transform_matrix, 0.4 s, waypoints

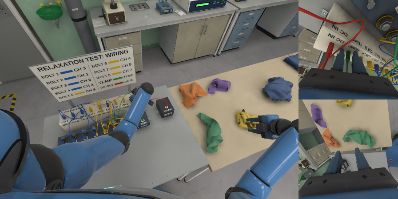R 527 -376 1125, 47 21 -86, -80 -31 -51, 40. L 632 268 981, 23 50 -84, -90 44 1, 25. Base. Head 15 54. Camera 102 18 1755, 57 15 -81, 25 -97 0
right matrix: 0.379 -0.799 0.467 0.527 -0.925 -0.314 0.213 -0.376 -0.023 -0.513 -0.858 1.125; gripper: 0.040
left matrix: -0.373 -0.899 0.230 0.632 -0.748 0.438 0.498 0.268 -0.549 0.014 -0.836 0.981; gripper: 0.025
base: 0.000 0.000 0.000
head: 0.254 0.936

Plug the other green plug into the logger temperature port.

left matrix: -0.466 -0.855 0.229 0.609 -0.709 0.516 0.480 0.262 -0.528 0.062 -0.847 1.049; gripper: 0.040
